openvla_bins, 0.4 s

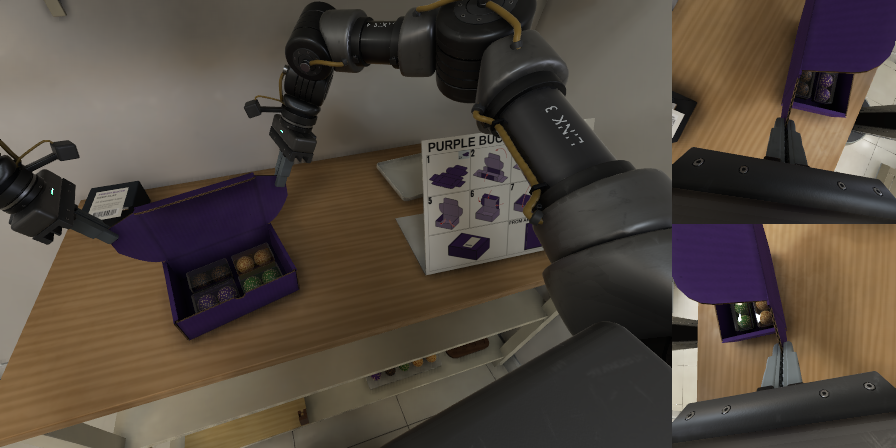R -120 -95 639, -35 78 52, -49 -63 61, 2. L -403 18 528, 36 49 80, 49 63 -60, 2. Base. Head -24 46. Camera 581, 0 -69 -72

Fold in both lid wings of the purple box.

129 131 124 128 146 145 0 132 131 125 128 110 110 0 128 128 128 128 128
